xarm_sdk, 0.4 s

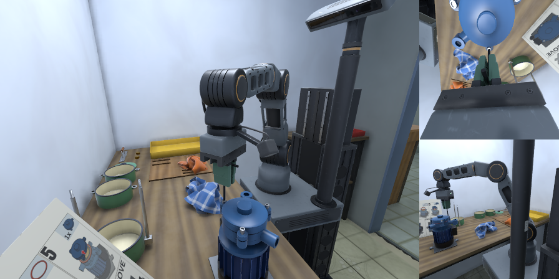R 399 330 242, 0 0 -100, 78 63 0, 5. Base. Camera 510 679 445, -21 -93 -30, -97 23 -2
arm.set_servo_cartesian([398.9, 329.8, 242.3, -179.8, 0.1, 128.9])
arm.set_gripper_position(42)
base.move(0.0, 0.0, 0.0)

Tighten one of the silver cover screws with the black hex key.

arm.set_servo_cartesian([398.7, 330.0, 235.6, -179.8, 0.1, 130.8])
arm.set_gripper_position(18)
base.move(-0.1, 0.0, 0.0)
